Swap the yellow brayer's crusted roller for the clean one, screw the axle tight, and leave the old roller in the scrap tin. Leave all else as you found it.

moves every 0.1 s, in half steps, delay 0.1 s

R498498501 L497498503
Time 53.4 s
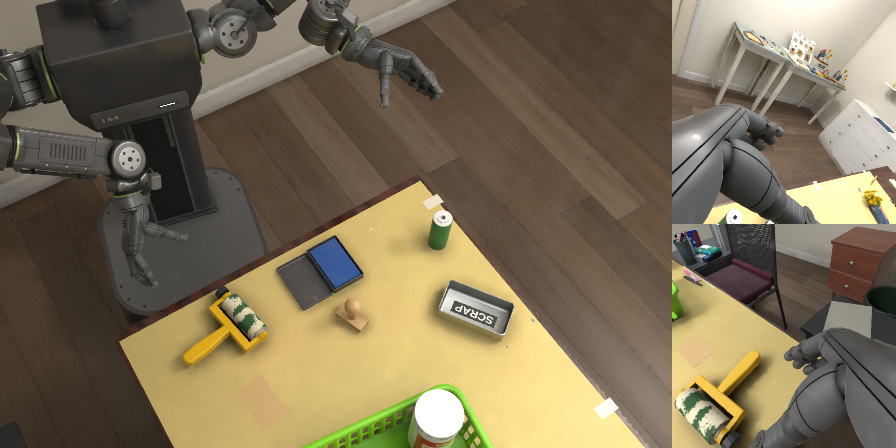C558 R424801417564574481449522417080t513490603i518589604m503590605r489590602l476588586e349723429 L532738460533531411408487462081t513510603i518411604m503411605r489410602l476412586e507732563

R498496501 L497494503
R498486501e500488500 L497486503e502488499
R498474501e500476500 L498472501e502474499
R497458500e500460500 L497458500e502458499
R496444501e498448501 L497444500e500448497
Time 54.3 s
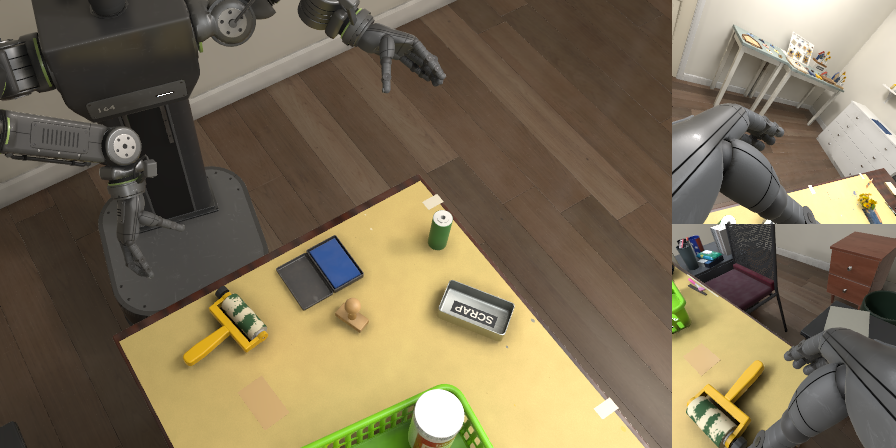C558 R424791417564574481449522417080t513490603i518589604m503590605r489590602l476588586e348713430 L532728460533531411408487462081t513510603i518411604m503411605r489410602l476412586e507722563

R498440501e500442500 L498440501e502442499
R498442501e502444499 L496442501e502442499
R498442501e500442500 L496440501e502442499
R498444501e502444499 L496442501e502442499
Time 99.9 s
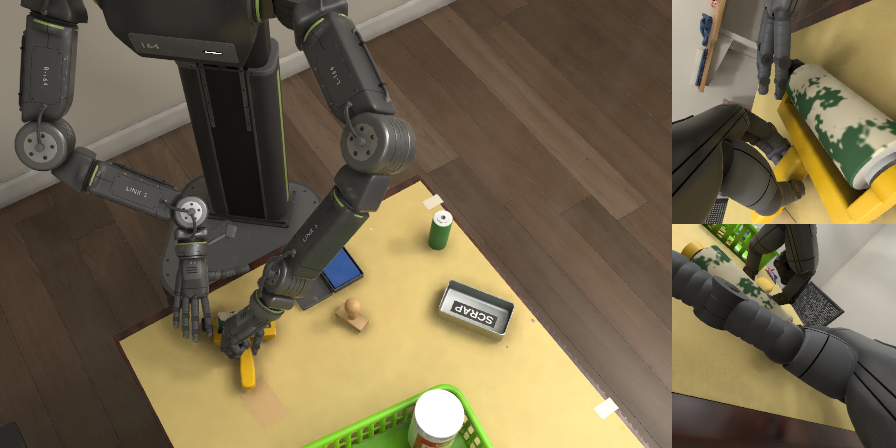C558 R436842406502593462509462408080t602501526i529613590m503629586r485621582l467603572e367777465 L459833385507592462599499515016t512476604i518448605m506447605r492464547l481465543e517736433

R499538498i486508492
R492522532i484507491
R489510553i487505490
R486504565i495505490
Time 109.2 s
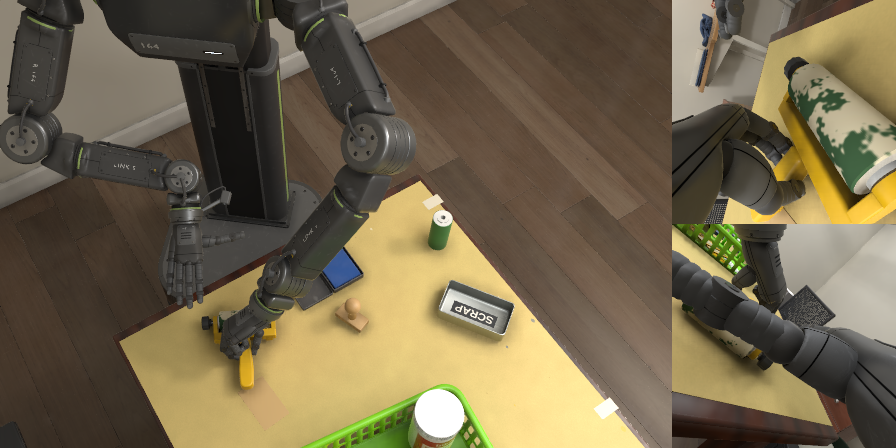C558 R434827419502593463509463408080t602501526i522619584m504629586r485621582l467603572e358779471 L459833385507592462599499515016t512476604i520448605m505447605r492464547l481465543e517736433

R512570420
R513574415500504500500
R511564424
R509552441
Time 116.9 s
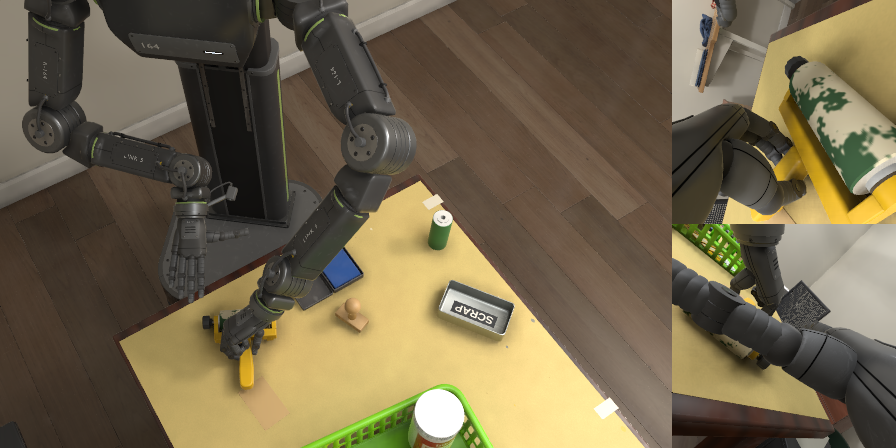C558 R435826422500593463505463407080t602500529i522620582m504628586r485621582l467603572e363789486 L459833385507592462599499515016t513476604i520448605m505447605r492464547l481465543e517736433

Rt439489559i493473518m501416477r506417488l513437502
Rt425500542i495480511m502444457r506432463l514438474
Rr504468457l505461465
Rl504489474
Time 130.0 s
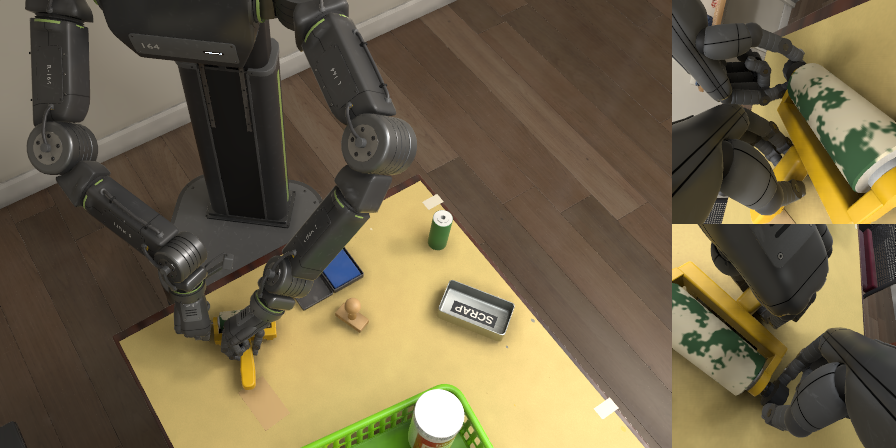C558 R439832399496595531513531406009t513524604i514556605m505537560r492534553l482533548e379767454 L459833385507592462599499515016t512476604i520449605m505447605r492464547l481465543e517736433

R499500506472500497500r500500498
R499500511448500493500t502523491m500500497r500500498l500500498
R500502516427500490500t503523491r500500498l500500498e436540542
R498502520413498488500
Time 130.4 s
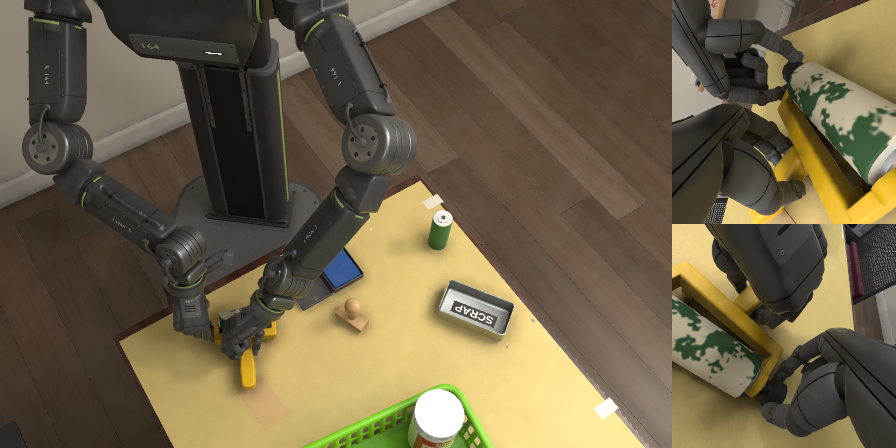C558 R438832399496597523512523403009t513525604i518556605m506537557r492534552l483534547e376769456 L459833385507592462599499515016t512476604i520449605m505447605r492464547l481465543e518736433

R499504521409498486500i499475489m500500498r500500498l500500498
R498504520417496487500
R497504515431496489500t504524490m500500498r499501498l500501499
R496502511450498492500
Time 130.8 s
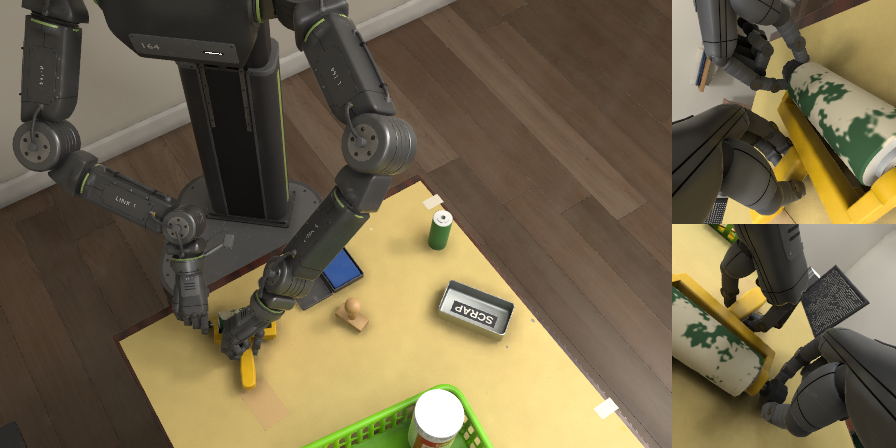C558 R438832399502597475512475404009t513525604i514555605m506537555r492534549l482533544e367777465 L459833385507592462599499515016t512476604i520449605m505447605r492464547l481465543e518736433

R496502508467498494500 Lt506470487i497514494
Ri504476490m500501499r500501499l500501499
hold
R498500501
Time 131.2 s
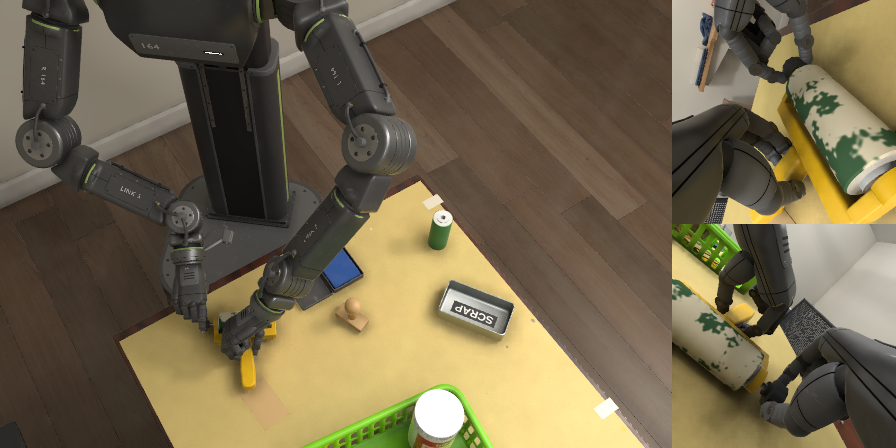C558 R437832400506589455512454412009t515524604i513555605m506537553r491535548l482535543e366781470 L459833385507592462599499515016t512476604i520449604m505447605r492464547l481465543e517736433

hold
hold
hold
R499498498506500501500t500522491i500477490
R493498498511502501500t500520493i500479492
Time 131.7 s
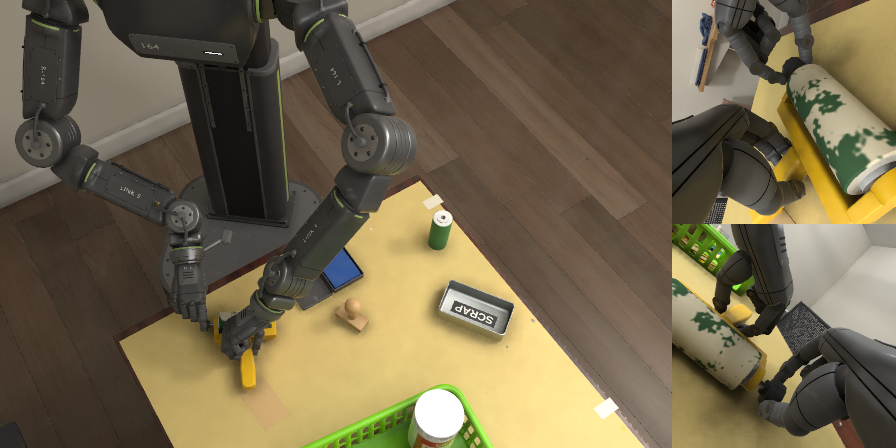C558 R437832400506588453512453413009t517525604i517556605m506538553r492536547l482535543e365781471 L459833385507592462599499515016t512476604i519449604m505447605r492464547l481465543e517736433

R481498495520504502500t500518494i499481493
R461498493523504502500t499516495i498482494e472476484
R436496491520502502500t500516495i499483494
R417496487514500501500t501515495i501485495
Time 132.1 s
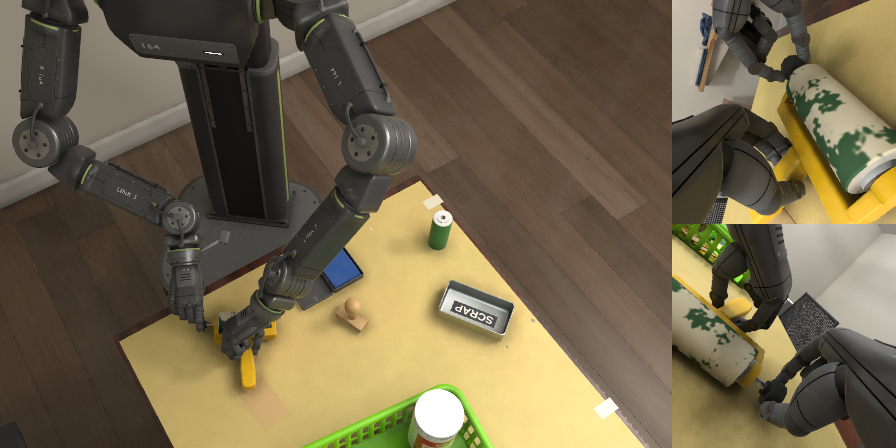C558 R435832400505592460511460409010t515524604i514555605m506538553r492536547l482535543e364780469 L459833385507592462599499515016t512476604i519449604m505447605r492464547l481465543e517736433

R406498486i502486496
R405500487504498499500
R412502487t502515496i502487496e435476512
R426504491500498497500
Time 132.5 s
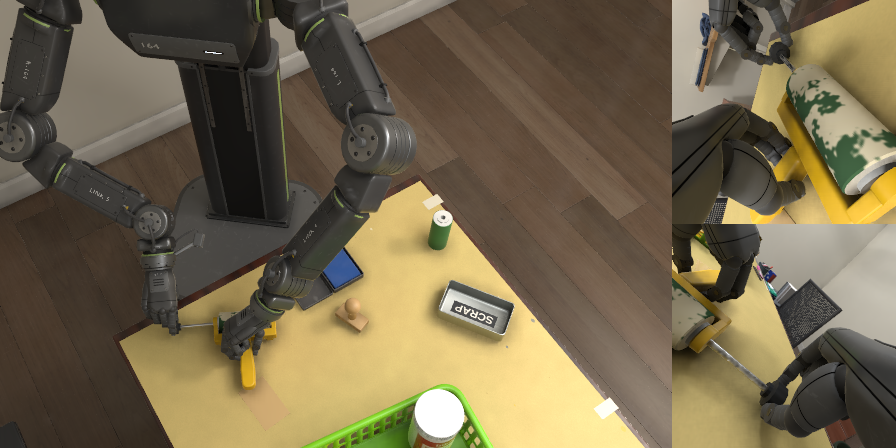C558 R422832398504594466511465407010t514524604i512555605m506538553r492536547l482535543e354776470 L459833385507592462599499515016t512476604i519449604m505447605r492464547l481465543e517736433

R447504492500498497500
R465504495
R482502497500500497500
hold
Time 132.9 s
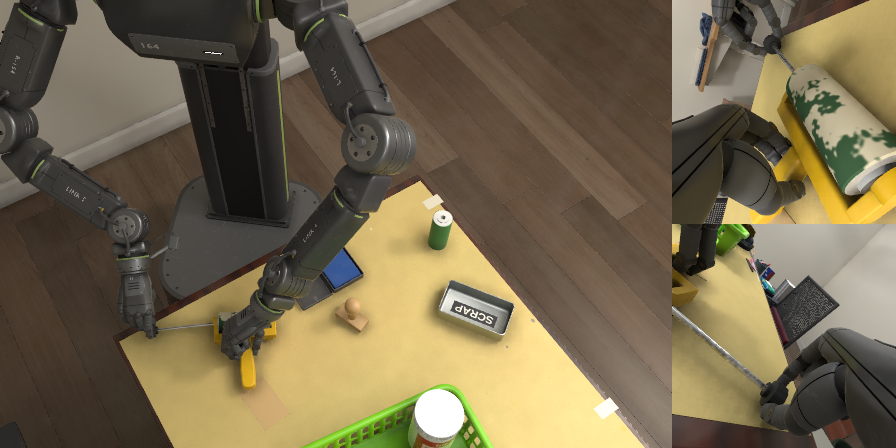C558 R413833397506594466512466407010t514524604i512555605m506538553r492536547l482535543e347773472 L459833385507592462599499515016t512476604i519449604m505447605r492464547l481465543e517736433

hold
hold
R500502500500500497500
Rt502514496 Li498513495
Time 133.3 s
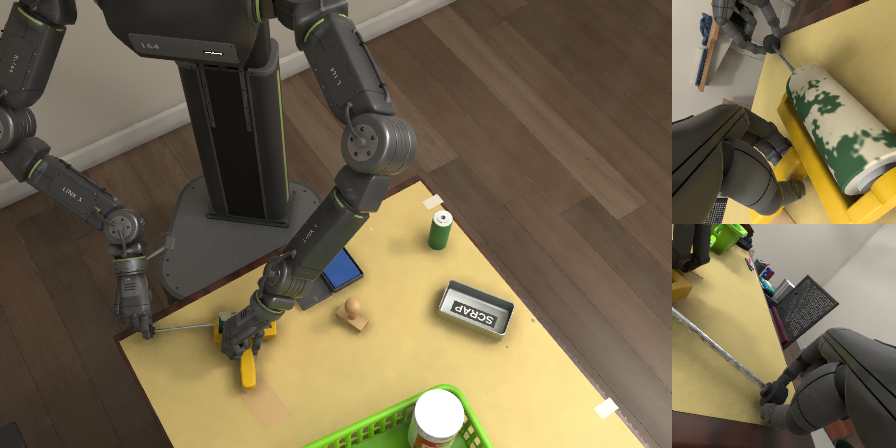C558 R411833396507594466511466407010t514524604i512555605m506538553r492536547l482535543e346773472 L459833385507592462599499515016t512476604i519449604m505447605r492464547l481465543e517736433

R500504500501500494500
R502504499
R502504499502500496500
hold
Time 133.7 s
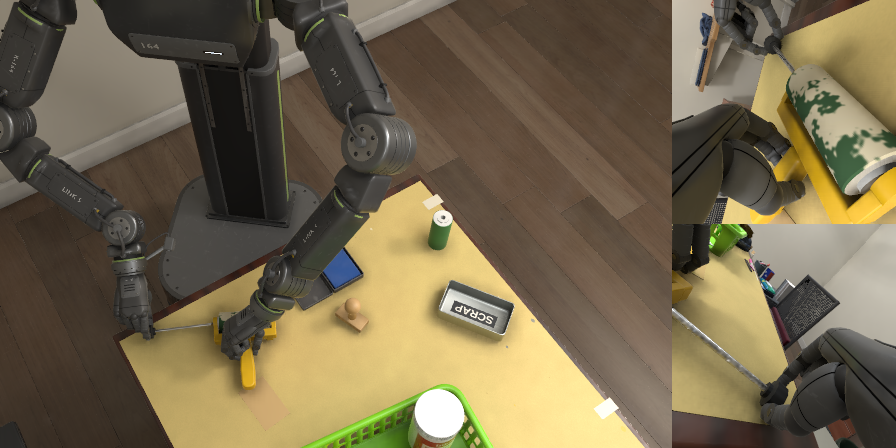C558 R411833396509594466511466407010t514523604i512555605m506538553r492536547l482535543e346773472 L459833385507592462599499515016t512476604i519449604m505447605r492464547l481465543e517736433

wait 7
Rt501507498i501493498 Lt503484495i499507498m500507497
Rt501500500i500499500 Lt500499500i500501500m500501500
Rt500499500i500501500 Lt500501500i500499500m500499500
Rt500499500i500502500 Lt500501500i500498500m500498500
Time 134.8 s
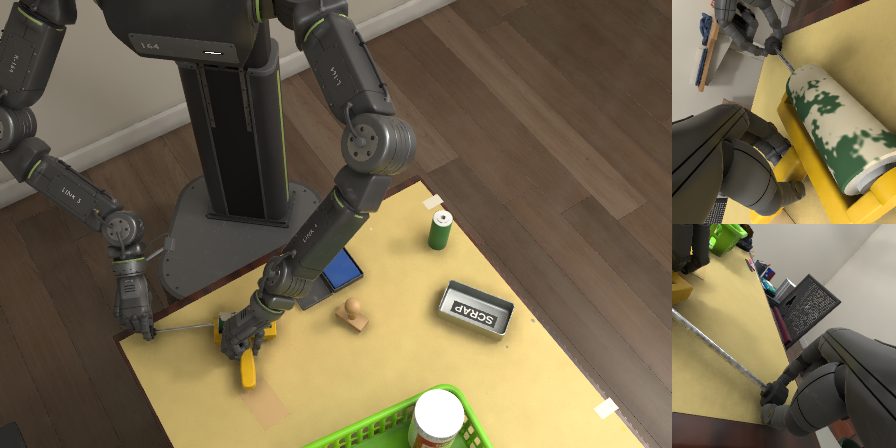C558 R412834396510594467511466407011t513523604i512556605m506538553r492536547l482535543e346773472 L459833385507592462599499515017t512477604i519448605m505447605r492464547l481465543e517736433

Rt500498500i500502500 Lt500501500i500498500m500498500
R501500502t500497500i500503500 Lt501502500i500497500m500497500
Rt500494500i500504500m500499504r500500501l500499503 Lt501507500i500492500m500492500r500500501l501502502
R500500503t499496500m500500505r500498505 L500498503t501506500r500502505l500501502
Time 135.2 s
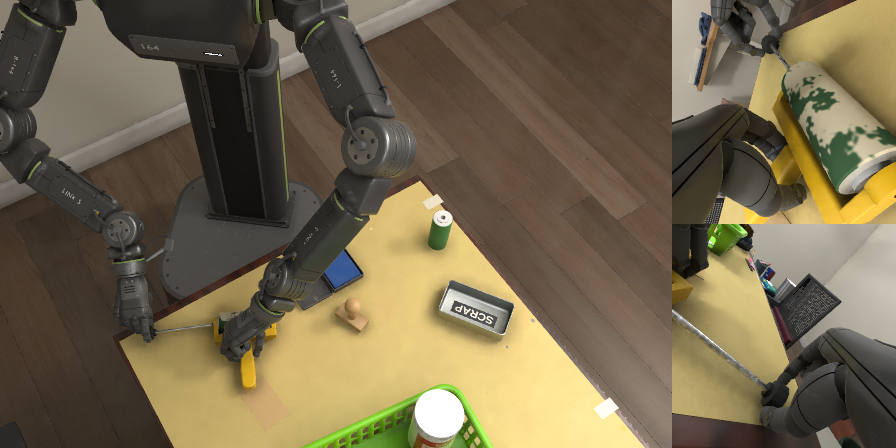C558 R412834396510594467511466406015t513521605i512559605m506538553r492536547l482535543e346774472 L459835385507592462599499515022t512479604i519445605m505444605r492464547l481465543e517737433

Rt499496500m500500505l501498505 Li501494500r500501504l500502505
Rt499496500m500500505r500499503l500500503 Lt500501500m501498500l500500503
R498496504m500499504r500500502l500500502 L500496503r500502503l500500502
R498486507t499496500m500499504r500500502l500500501 L500492503r500502503l501500501
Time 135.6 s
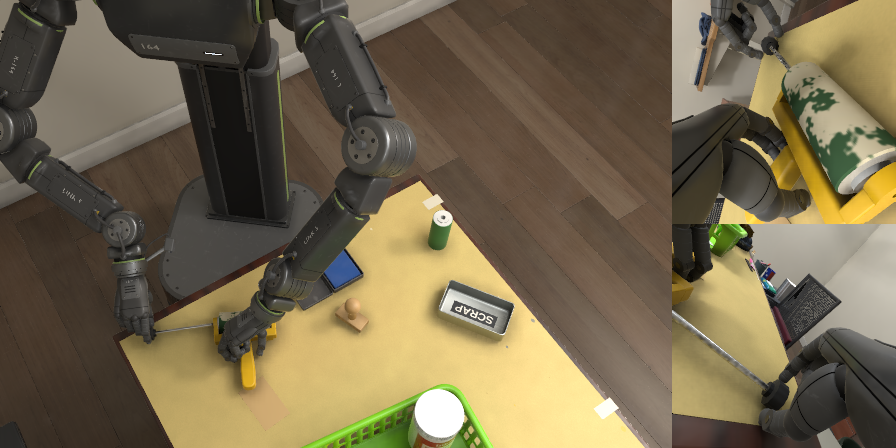C558 R412834396510594467510466406018t513519604i512562605m506537558r492534552l482533547e346774472 L459834385507592462599499515035t512485604i520438605m505437605r492465551l481467547e518737433

R496468514t499496500l500500501 L498480501r500501503l500500501
R495448519t500499500r500500502l500500501 L498462501l500500501
R493438523t500501500r500500502l500500501e469476500 L498446501l500500501
R494444521e470476498 L500434503r500499501l500500501
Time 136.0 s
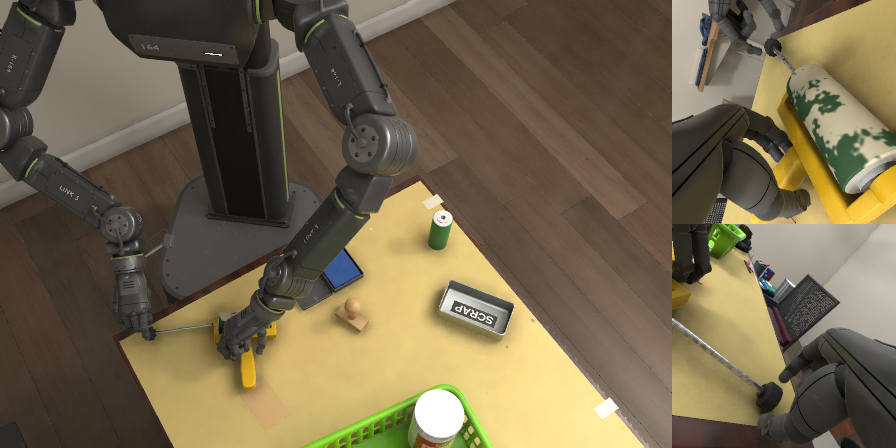C558 R411830397510594467510466406022t512515604i512562605m506536562r492534554l482534549e344772473 L459832385507592462599499515035t512485604i520438605m506437605r492467554l482466548e518734433

R495458517 L500436503
Rl501499501 L500448503
L500464503l501501501
hold
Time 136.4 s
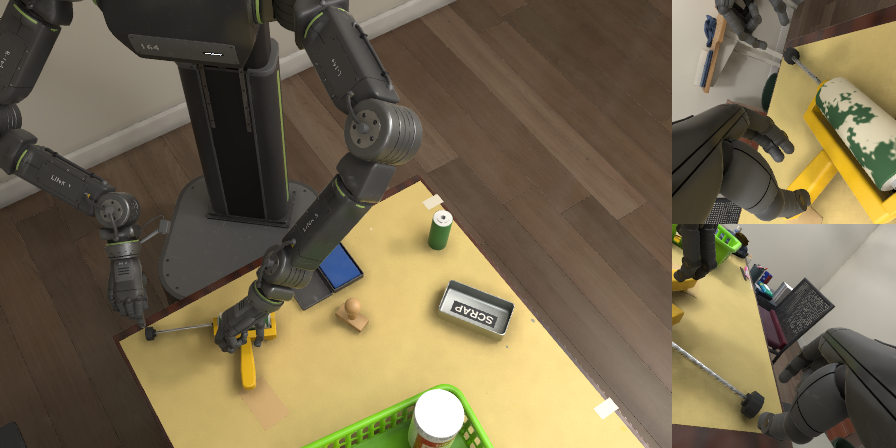C558 R411823400510594467510466406020t512516604i512562605m506536562r492534555l482533549e340770473 L459823385507592462599499515035t512485604i520438605m506437605r492466555l481466549e519725432

hold
hold
hold
hold
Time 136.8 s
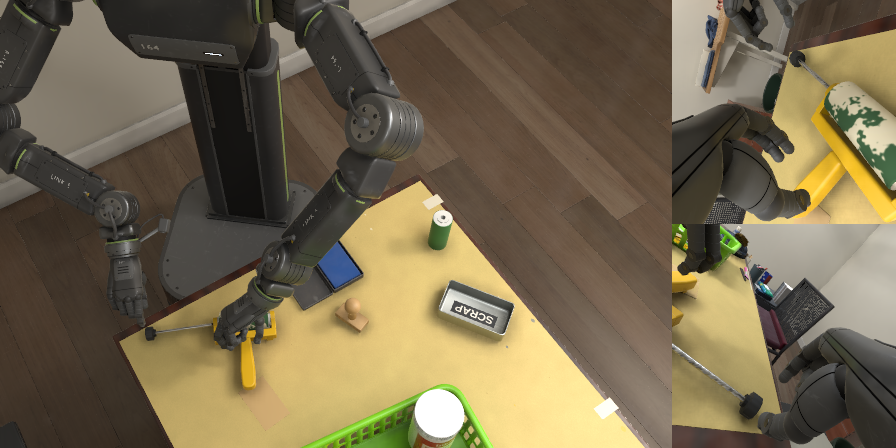C558 R411823400510594467510466406020t512516604i512562605m506536562r492534556l482533550e340769473 L459821385507592462599499515035t512485604i520438605m506437605r492466555l482467550e519723432

hold
hold
R500498503
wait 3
L499494506500496503500t500506500i500493500m500494500
L499488511499490506500
L496476521496478511500
L494468528494466518500
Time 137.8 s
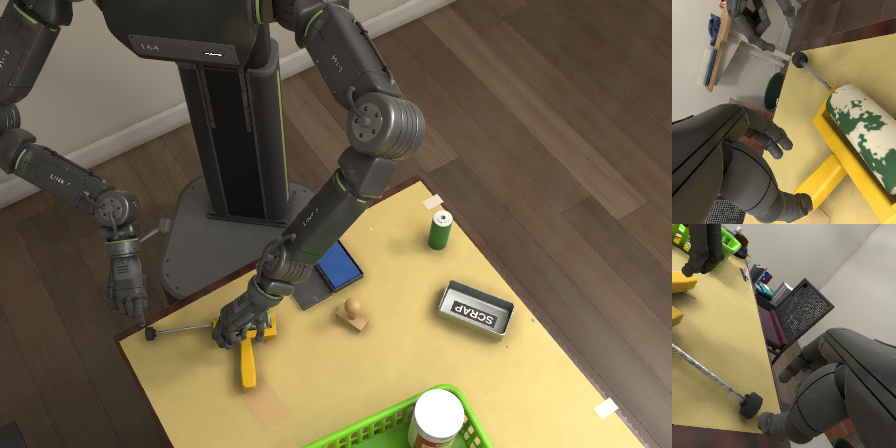C558 R411823400510594467510466406020t512516604i512562605m506536562r492534556l482533550e340769473 L459820386507592462598500518045t512489604i520432605m506432605r492466555l482467550e519723432

L493464536492452525500e554522531
L494466541491442530500e569556547
L498472538491434533500e567580554
L499482534491428533500
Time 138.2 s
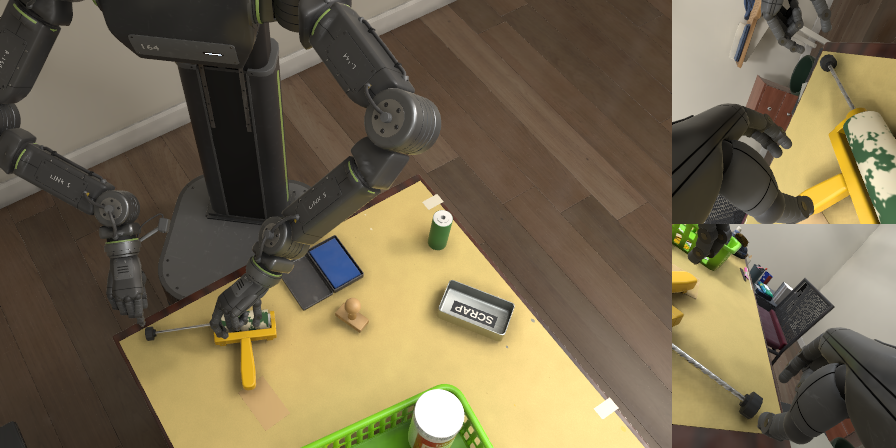C558 R411823400510594467511466406020t512516604i512562605m506536562r492534556l482533550e340769473 L457815391504592460590514541047t512491604i520431605m506431605r492466555l482467550e526725436

L503490529489426534500
L502494527489426534500
R498498501 L500498526488426536500
L499500527489426537500e482574512
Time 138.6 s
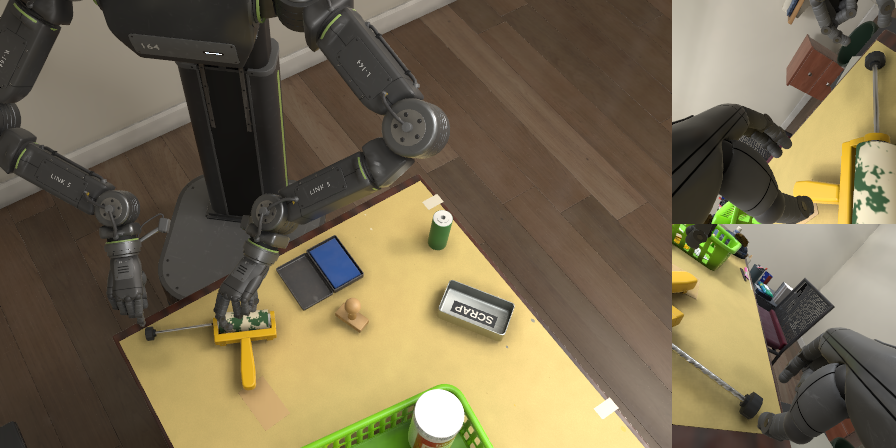C558 R411823400510594467511466406020t512516604i512562605m506536562r492534556l482533550e340769473 L457813395504591458569528567047t512491604i520431605m506431605r492466555l482467550e533738443

L496504529489426537500e469574507
L494508533488428536500
L491516536490438532500e462588520
L489524534492448528500e476624566
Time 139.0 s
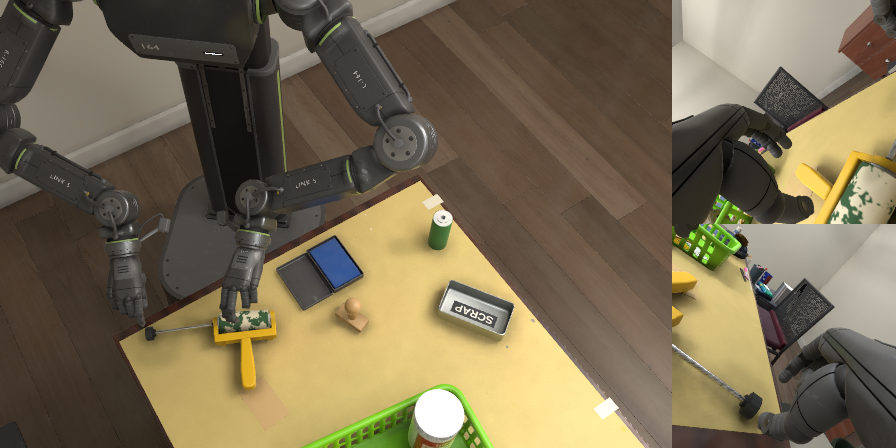C558 R411822400510594467511466406020t512516604i512562605m506536562r492534556l482533550e340769473 L457814399504589454527543586047t512491604i520431605m506431605r492466555l482467550e530749445

L494532533492456522500e485648608
L501542533494462518500e483646622
L507548531494468512500e477620614
L509544524496478508500e479582585
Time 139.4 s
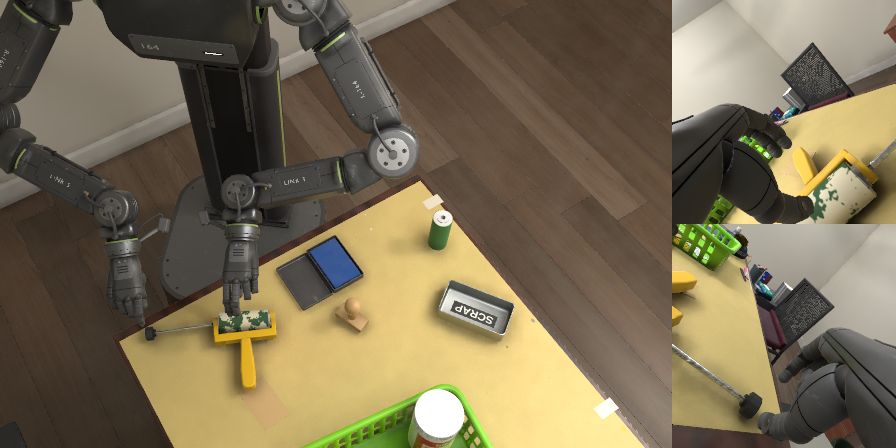C558 R411822400510594467511466406020t512516604i512562605m506536562r492534556l482533550e340769473 L455819404503588452501548588047t512491604i520431605m506431605r492466555l482467550e527768457

L504534515e481552556
L502522509498494501500
hold
hold
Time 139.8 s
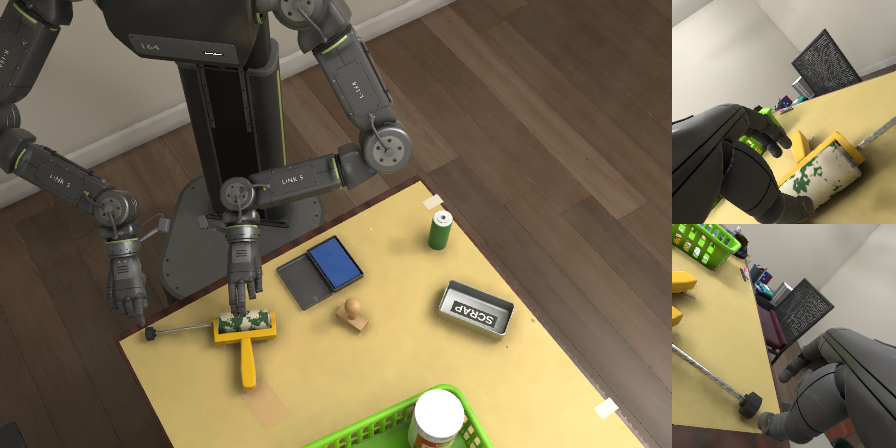C558 R411822400510594467510466406020t512516604i512562605m506536562r492534556l482533550e340769473 L456824406505587451493549587047t512491604i520431605m506431605r492466555l482467550e524779468

hold
hold
L502506496
L502516490e492508509
L506530482e487516516
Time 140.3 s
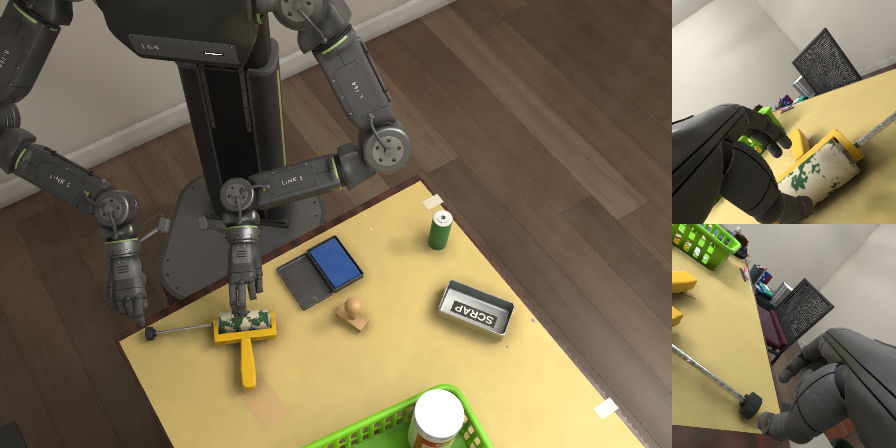C558 R411822400510594467510466406020t512516604i512562605m506536562r492534556l482533550e340769473 L456825406505587451493549587047t512491604i520431605m506431605r492466555l482467550e524779468

L507540477500498500500e481522524
L506536479e482522522
L504528486e485518520
L502516493
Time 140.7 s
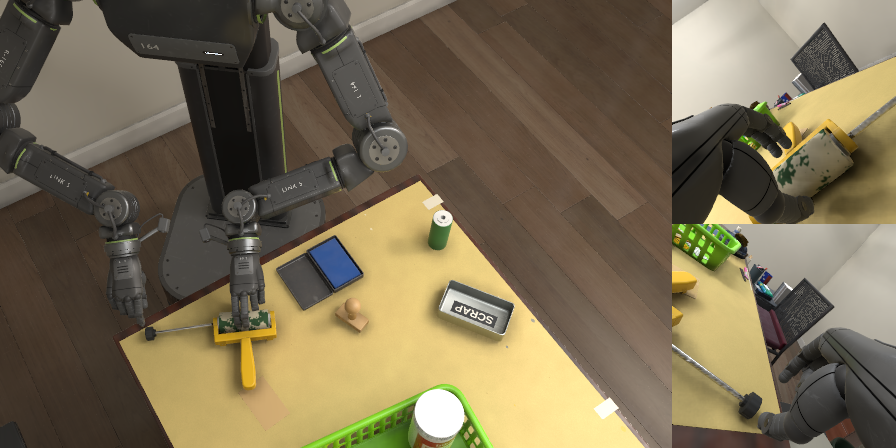C558 R411822400510594467510466406020t512516604i512562605m506536562r492534556l482533550e340769473 L457830403505587451493549587047t512491604i520431605m506431605r492466555l482467550e521782471

hold
hold
hold
hold
Lt500496500i500503500m500503500
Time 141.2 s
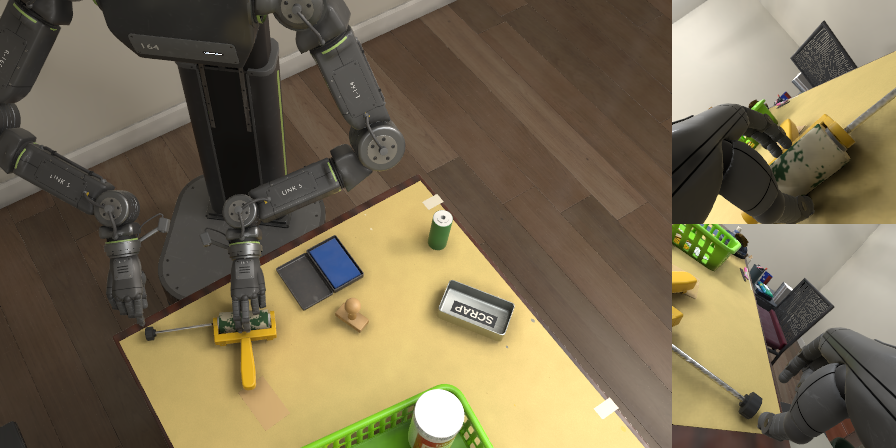C558 R411822400510594467510466406020t512516604i512562605m506536562r492534556l482533550e340769473 L457832402506587451493549587047t512491604i520431605m506431605r492466555l482467550e520783473

Lt500491500i500509500m500508500
Lt500487500i500512500m500512500
Lt500489500i500511500m500512500
Lt501496499i499500500m500502499
Lt502486497i499504499m499505498r500500498l500499498
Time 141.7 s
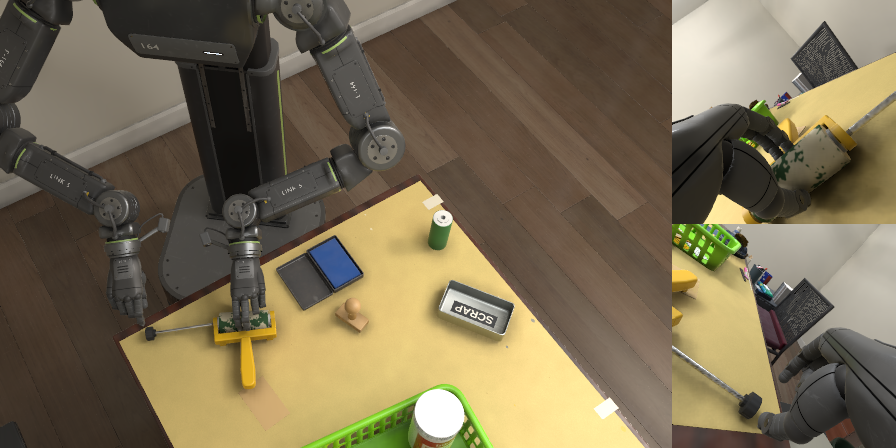C558 R411822400510594467510466406020t512516604i512562605m506536562r492534556l482533550e340769473 L457831402506587451492549587035t512485605i520438605m506437606r492466555l482467550e520783473

Lt502476493i498508498m499508496l500500498
Lt502476493i499512497m499511496r500500497
Lt502476493i499515497m500514496l501500498
L500496503r500500498
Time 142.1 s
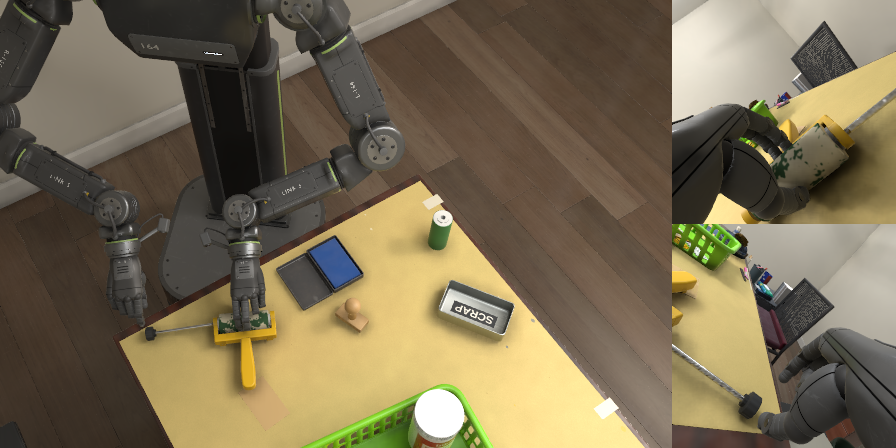C558 R411823400510594467510466406020t512516604i512562605m506536562r492534556l482533550e340769473 L457832402506587451493549587033t513482604i519436605m505436605r492466553l482467548e520783473

L501494504r500500498l501499498e499506511
L499484508r500500498l500500498e499510524
L498472517e501514536
L497456525r500500498l500500498e501516546
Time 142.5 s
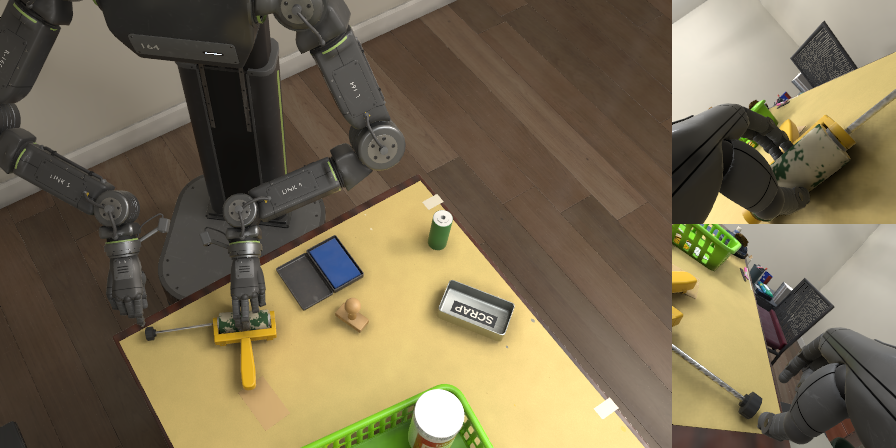C558 R411823400510594467510466406020t512516604i512562605m506536562r492534556l482533550e340769473 L457831402505587451492549587033t513483604i520438605m506437605r492466551l483467546e520784474

L497442534e502518553
L499432537e503518554
L505428535r500499498l500499499e505514553
L516422526500502500500e510508551
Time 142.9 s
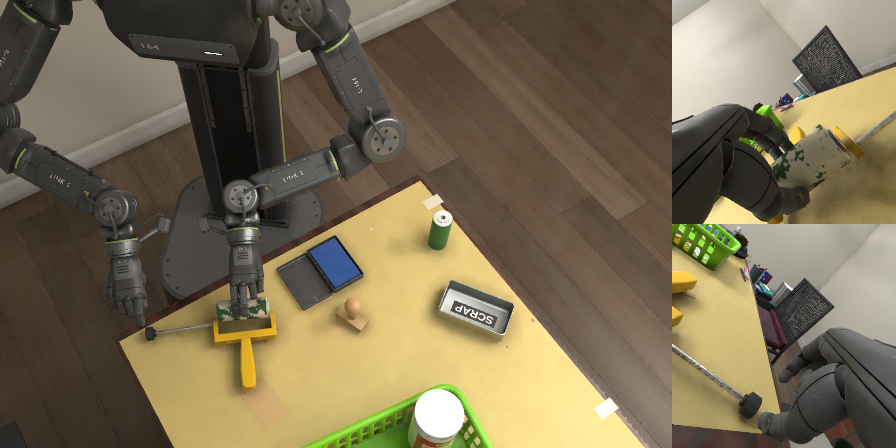C558 R411822400510594467510466406020t512516604i512562605m506536562r492534556l482533550e340769473 L457824406505587452493549587033t513483604i520438605m506438605r492466549l482467544e521786481

L531416519502502499500e516504551
L553408511505504496500e529494548
L576406505508506494500e554474531
L601414500514510489500r499499499l500499499
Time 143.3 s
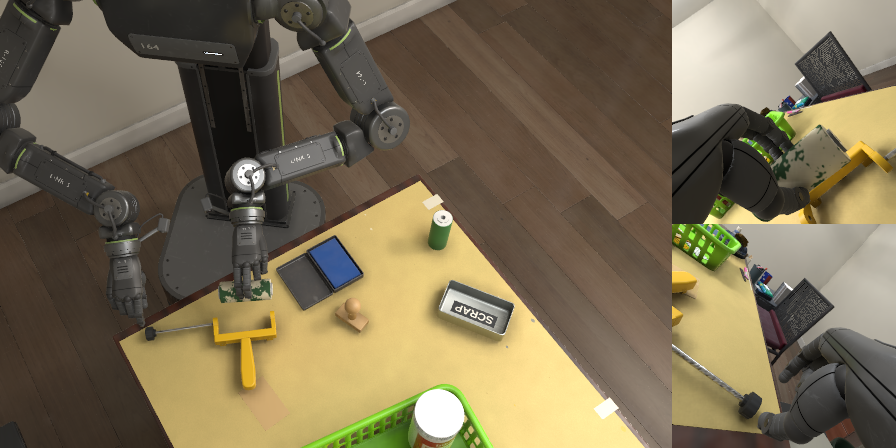C558 R411823400510594467510466406020t512516604i512562605m506536562r492534556l482533550e340769473 L460812410505588453494548588033t513483604i520438605m506438605r492465548l482466543e523787489

L621428499519514482500
L638450498525516477500
L650468497528518472500e634352487
L657482496533520471500
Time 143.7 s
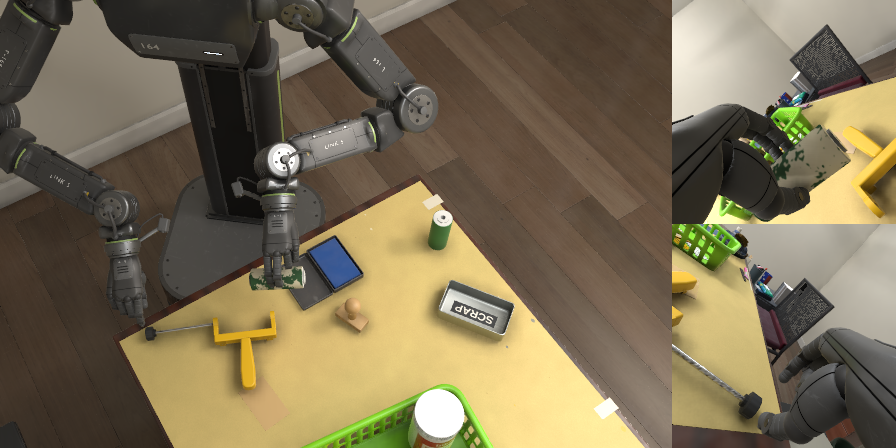C558 R411822400510594467511466406020t512516604i512562605m506536562r492534556l482533550e340769473 L477801410509591460502540592033t513483604i520438605m506438605r491464547l482465542e538777490

L662488497534520469500
L665492497532520476500
L667490496529520484500
L664490495523520497500e525210449
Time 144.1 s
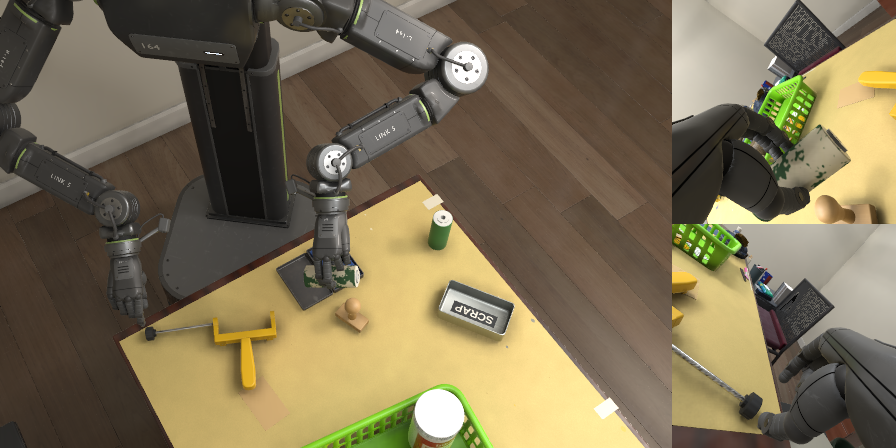C558 R411822400510594467511466406020t512516604i512562605m506536562r492534556l482533550e340769473 L502800410519595475517522596033t513483604i520438605m506438605r491464547l482465542e557748489

L664488495521522506500e493246454
L670488496519522513500
L676488501518520519500
L674498505516518520500
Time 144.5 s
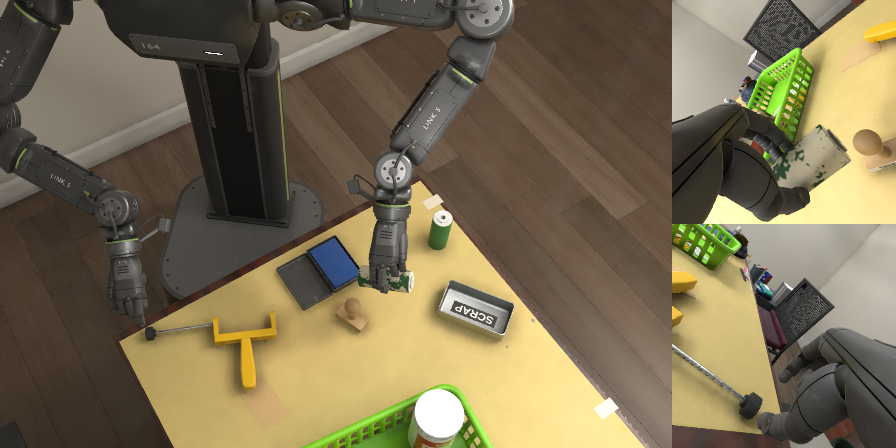C558 R411823400510594467510466406020t512516604i512562605m506536562r492534556l482533550e340769473 L527799408516597483528512595033t513483604i520438605m506438605r491464547l482465542e560709483

L664512505515518521500
L647538504512516518500
L628560502510514512500
L602576502508510506500
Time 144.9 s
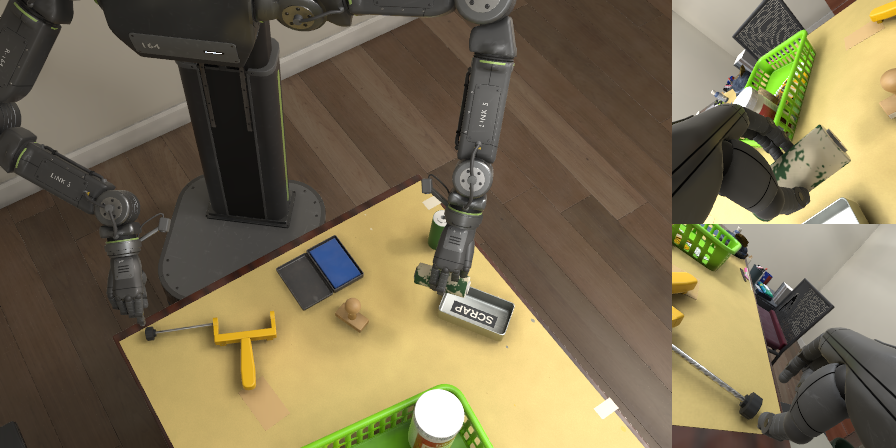C558 R411822400510594467511466406020t512516604i512562605m506536562r492534556l482533550e340769473 L552801408504599490536508593033t513483604i520438605m506438605r491464547l482465542e560706485

L581580504
L558570507503502500500e504622527
L542552510
L525530508
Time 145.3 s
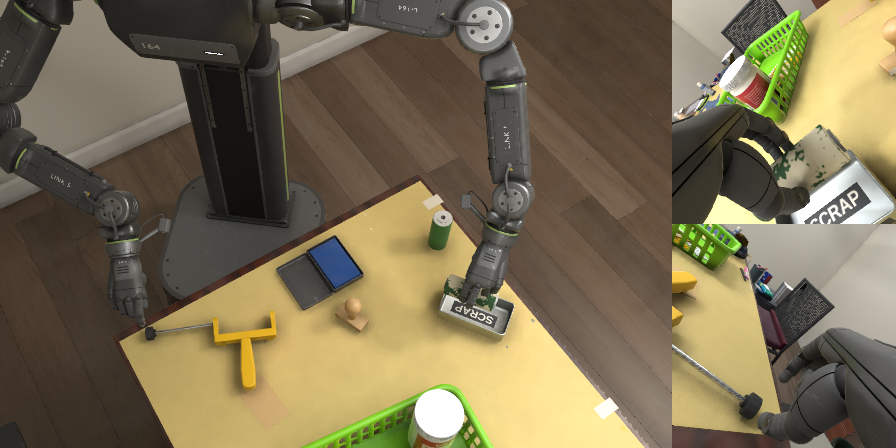C558 R411823400510594467511466406020t512516604i512562605m506536562r492534556l482533550e340769473 L566813407499600494541506591033t513483604i520438605m506438605r491464547l482465542e561723485

hold
L503504503
hold
hold
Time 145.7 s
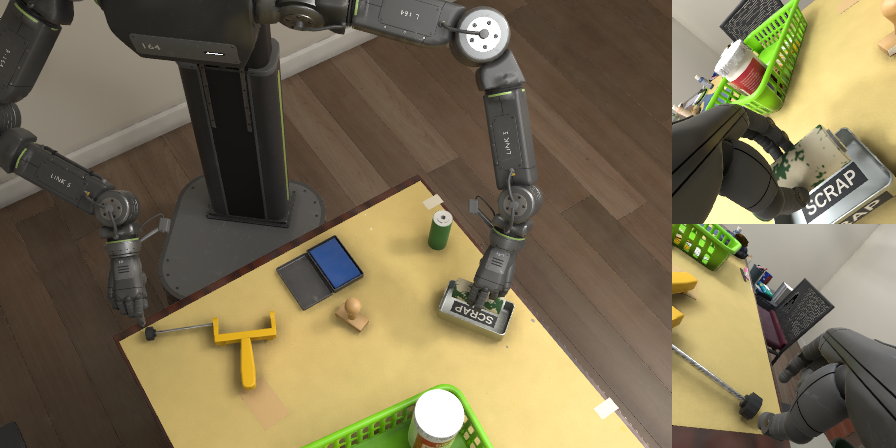C558 R411822400510594467511466406020t512516604i512562605m506536562r492534556l482533550e340769473 L569817408500600494541506591033t513483604i520438605m506438605r491464547l482465542e561731488

hold
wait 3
L497494505m499511497r500499500
hold
hold
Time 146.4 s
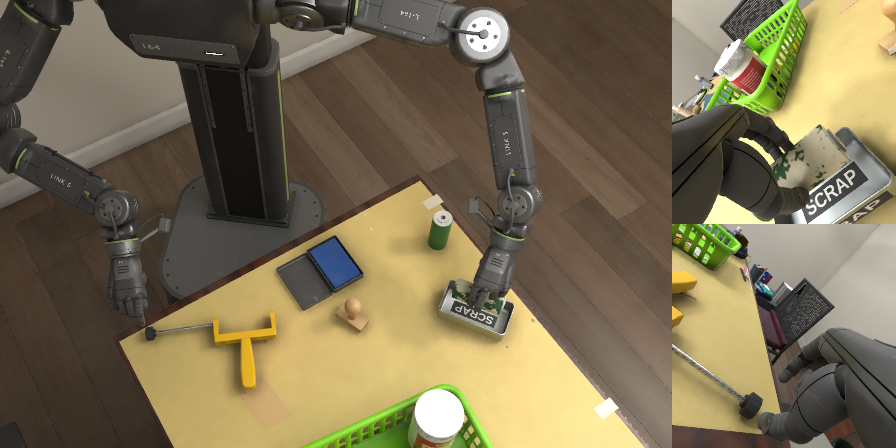C558 R411822400510594467511466406020t512516604i512562605m506536562r492534556l482533550e340769473 L569817408500600494540506591033t513483604i520438605m506437605r491464547l482465542e561731488

hold
hold
hold
L500504503
L501514502
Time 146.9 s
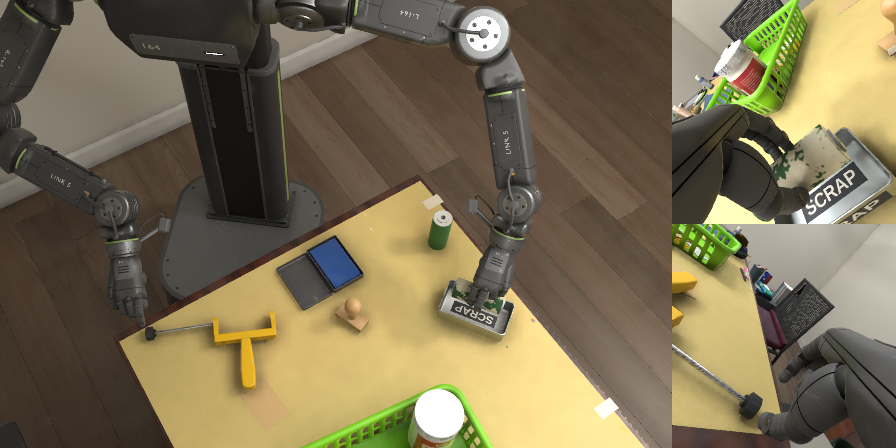C558 R411822400510594467511466406020t512516604i512562605m506536562r492534556l482533550e340769473 L569817408500600494541506591033t513483604i520438605m505437605r491464547l482465542e561730488

L503532500501498502500
L504546499
L502556499
L500556500
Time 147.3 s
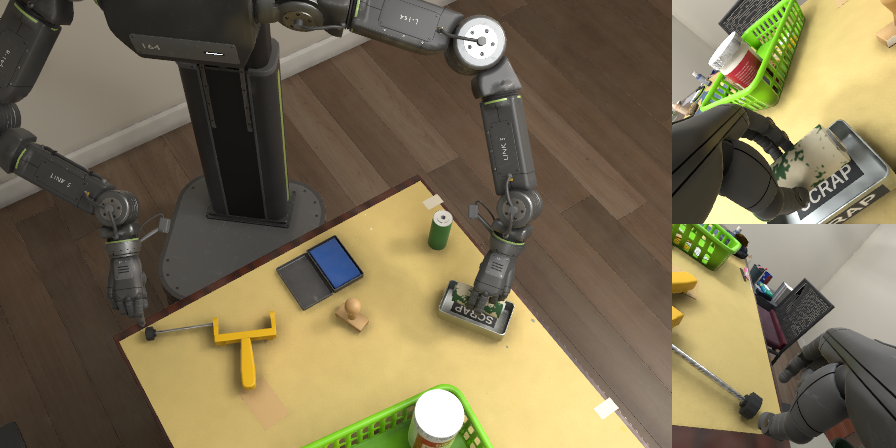C558 R411822400510594467511466406020t512516604i512562605m506536562r492534556l482533550e340769473 L570822408499600494540506592033t512483604i520438605m505437605r491464547l482465542e560736488

L497546500
L497532503
L497516503
hold
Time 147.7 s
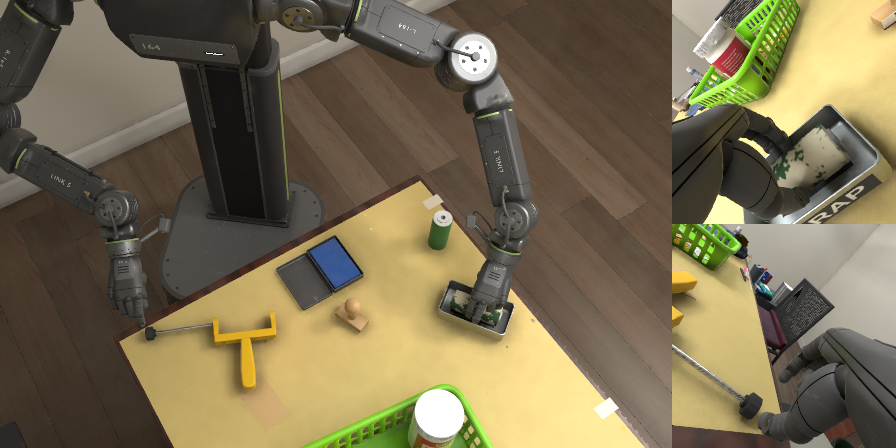C558 R411822400510594467511466406020t512516604i512562605m506536562r492534556l482533550e340769473 L570829408499600494540505592033t512483604i520438605m505437605r491464547l482465542e558745488

hold
hold
L498490501
L498482501
L498464501
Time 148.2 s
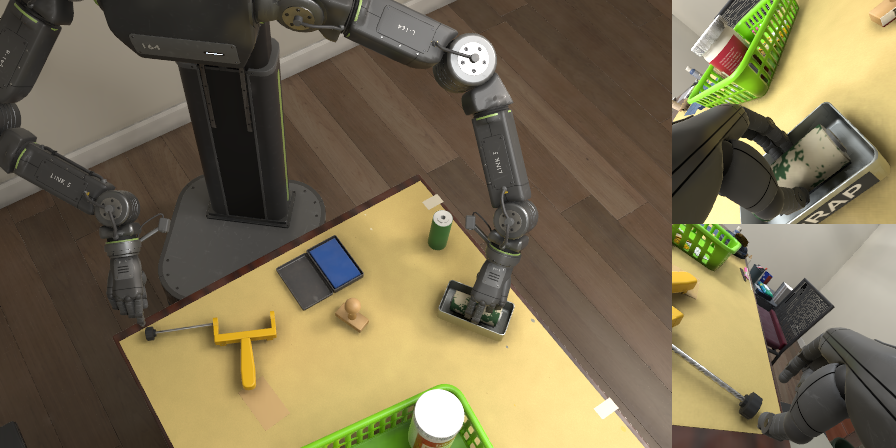C558 R411823400510594467511466406020t512516604i512562605m506536562r492534556l482533550e340769473 L570829408499600494540505592033t512483604i520438605m505437605r491464547l482465542e557746487

L498448504
L497436505
L495434507
L492444506
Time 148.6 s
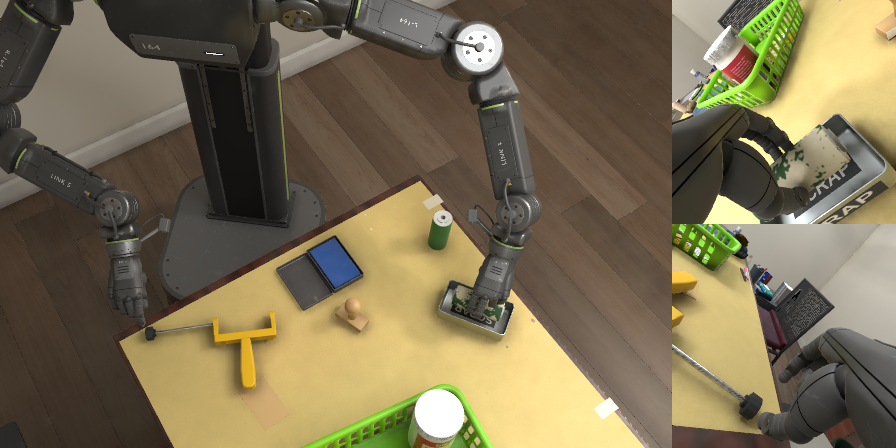C558 R411822400510594467511466406020t512516604i512562605m506536562r492534556l482533550e340769473 L570822408500600494540505592033t512483604i520438605m505437605r491464547l482465542e559740488

L492458506
hold
L495486504
hold
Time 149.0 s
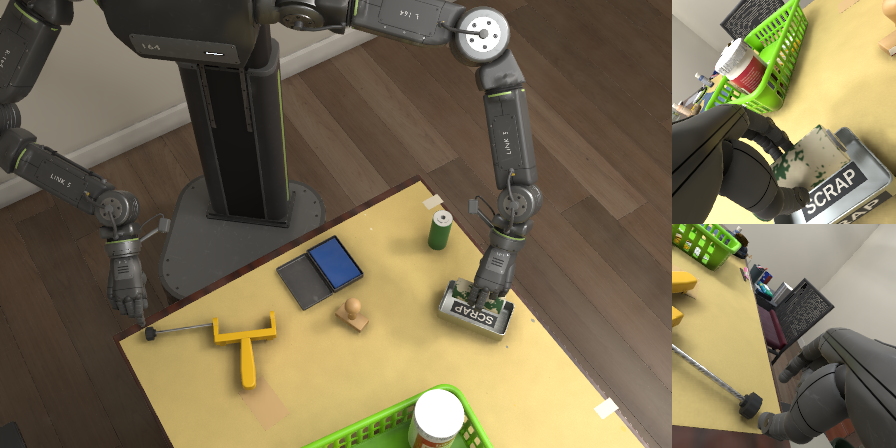C558 R411823400510594467511466406020t512516604i512562605m506536562r492534556l482533550e340769473 L569817408500600494540505592033t512483604i520438605m505437605r491464547l482465542e561730488

hold
hold
L500504503
L500514503
L501532502
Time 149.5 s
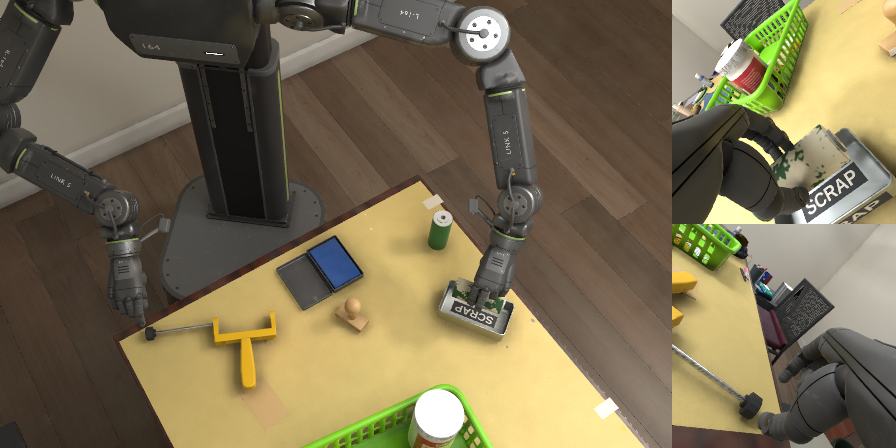C558 R411822400510594467511466406020t512516604i512562605m506536562r492534556l482533550e340769473 L569817408499600494540505592033t512483604i520438605m505437605r491464547l482465542e561730487

L503548500
L503558500
L500558500
L498546501
